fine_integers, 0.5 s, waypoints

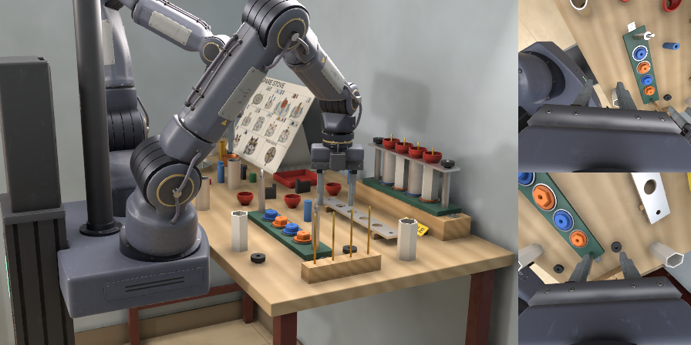R 456 -146 120, 0 0 -100, 88 -47 0, 54. L 272 89 207, 0 1 -100, 88 -48 0, 44. Base. Camera -245 -1334 549, 39 89 -26, 92 -40 0
45594,-14566,11950,26925,16177,15,5403,27242,8856,20721,-27001,-15986,-94,4390,0,0,0

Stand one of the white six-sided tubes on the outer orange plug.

57615,-25200,10953,26588,16670,29,5403,27246,8834,20721,-26989,-15984,-106,4390,0,-1,-1
